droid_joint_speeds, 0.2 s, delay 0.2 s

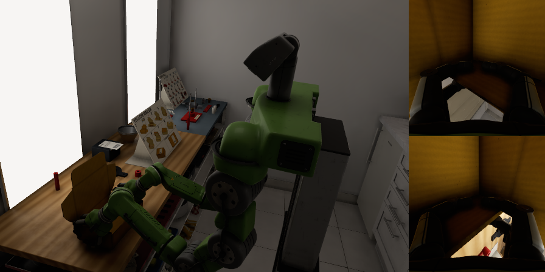R joints -13 0 13 100 146 84 168, 611 -118 28, 68 0 -73, 73 -1 68, 12, tips 19 -14 130, 18 14 131, -18 14 130, -18 -14 131. L joints -13 -5 30 88 144 90 166, 608 117 32, 62 2 -79, -79 -1 -62, 12, tips 18 15 131, 18 -14 130, -18 -14 130, -18 14 131. Torso joints 684. Base. Camera -18 826 848, 26 -88 -40, -94 -32 8

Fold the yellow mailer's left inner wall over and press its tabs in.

[-0.08, 0.00, -0.01, -0.01, -0.08, -0.04, 0.15, 0.90, 0.000, 0.000, 0.000, 0.000, 0.000, 0.000, 0.000, 0.000, 0.000, 0.000, 0.000, 0.000, -0.18, -0.04, -0.06, 0.04, -0.23, -0.23, 0.14, 0.91, 0.000, 0.000, 0.000, 0.000, 0.000, 0.000, 0.000, 0.000, 0.000, 0.000, 0.000, 0.000, 0.000, 0.000, 0.000, 0.00]
